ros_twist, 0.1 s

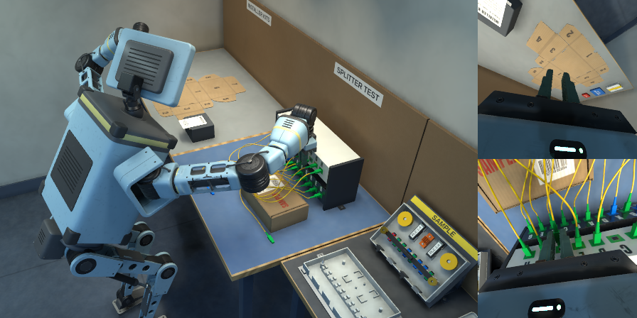R 627 -387 163, 9 -1 -100, 22 98 1, 11. L 448 417 275, 37 11 -92, -29 96 0, 19. Base. Camera -317 -1294 1149, 46 65 -61, 81 -58 0

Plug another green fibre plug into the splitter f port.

right_twist: {linear: {x: 0.014, y: -0.005, z: -0.001}, angular: {x: -0.02, y: 0.04, z: 0.00}}
right_gripper: {position: 0.000}
left_twist: {linear: {x: 0.000, y: 0.000, z: 0.000}, angular: {x: 0.00, y: 0.00, z: 0.00}}
left_gripper: {position: 0.019}
cmd_vel: {linear: {x: 0.000, y: 0.000}, angular: {z: 0.00}}
